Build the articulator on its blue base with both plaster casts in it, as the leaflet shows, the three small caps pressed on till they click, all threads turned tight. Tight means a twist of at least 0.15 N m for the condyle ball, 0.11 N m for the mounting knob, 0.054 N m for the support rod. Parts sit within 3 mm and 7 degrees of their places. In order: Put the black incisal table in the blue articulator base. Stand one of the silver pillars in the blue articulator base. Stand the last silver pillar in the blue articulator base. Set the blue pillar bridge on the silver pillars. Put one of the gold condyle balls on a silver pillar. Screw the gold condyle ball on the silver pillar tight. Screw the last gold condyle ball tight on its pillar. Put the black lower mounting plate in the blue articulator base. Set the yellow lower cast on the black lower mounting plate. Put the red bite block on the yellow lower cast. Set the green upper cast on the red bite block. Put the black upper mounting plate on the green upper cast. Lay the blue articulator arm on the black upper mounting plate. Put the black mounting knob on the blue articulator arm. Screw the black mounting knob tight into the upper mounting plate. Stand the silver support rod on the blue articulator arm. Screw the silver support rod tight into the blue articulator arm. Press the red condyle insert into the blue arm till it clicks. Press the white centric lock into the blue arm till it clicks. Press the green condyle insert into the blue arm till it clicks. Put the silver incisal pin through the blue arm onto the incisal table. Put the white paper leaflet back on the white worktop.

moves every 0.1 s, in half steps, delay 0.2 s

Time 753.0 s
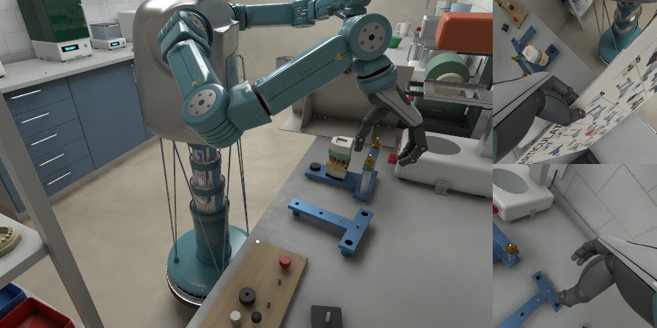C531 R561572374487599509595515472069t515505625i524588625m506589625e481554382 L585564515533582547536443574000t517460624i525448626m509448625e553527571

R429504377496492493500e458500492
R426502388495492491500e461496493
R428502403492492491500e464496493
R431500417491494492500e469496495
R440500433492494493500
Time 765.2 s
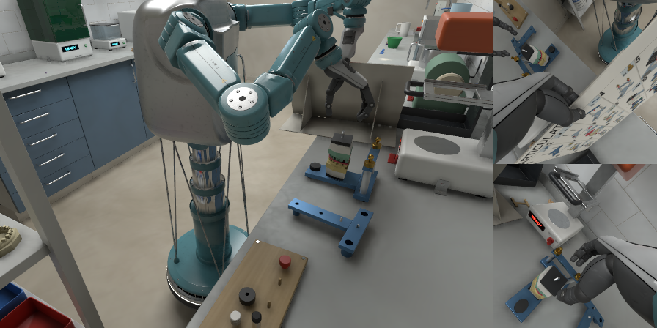C531 R561573436497600502598503479061t515509624i524585625m507585625e495559390 L585564515533582547536443574000t517460624i525448626m509448625e553527571

R490500476497472495500e467528499
R493500483498482497500e478520501
R497500490499492498500e489510502
hold
hold
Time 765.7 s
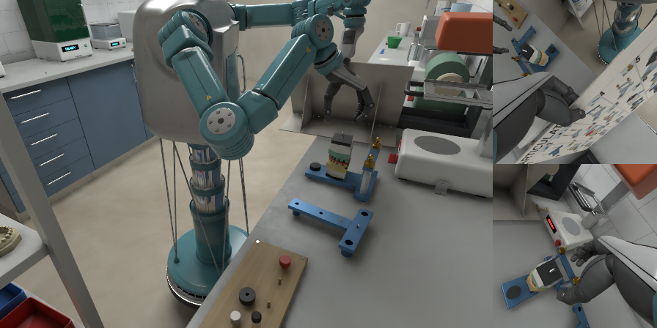C531 R559573430500600500600500504061t515509624i524585625m507585625e488565390 L584564515533582547536443574000t517460624i525448626m509448625e553527571

hold
R494500473500490500500t500506500i500495500m500495500
R487500445500480500500
R482500420500472500500t500505500i500495500m500495500
R481500407500468500500t500504500i500496500m500496500
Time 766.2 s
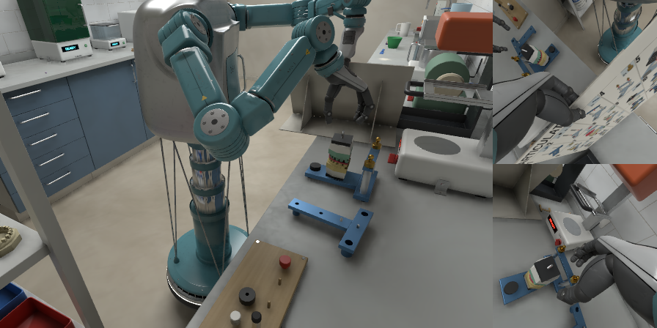C531 R558573424500600500599500512053t515513624i524581625m507581625e483563387 L585564515532582547536443574000t517460624i525448626m509448625e553527571

R479498401500466500500t500506500e442472476
R479498401500464500500t500501500e456478484
R478502399500464500500t500505500i500497500m500497500e472480488
R479508401500464500500t500499500i500499500m500499500
R483532415498464501500
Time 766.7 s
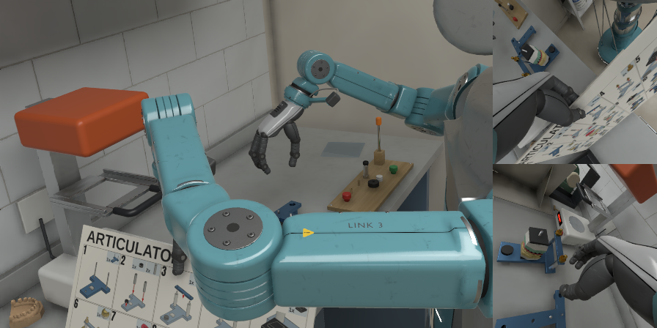C522 R508621547500600499406500466044t515518624i524577625m507577625e594605557 L466613433463582456457443429000t517460624i525448626m509448625e492575374

R520560562503464500500i500501500
R512584533503464500500
R504596512502464499500
R500596503502466499500
R500588500502470499500
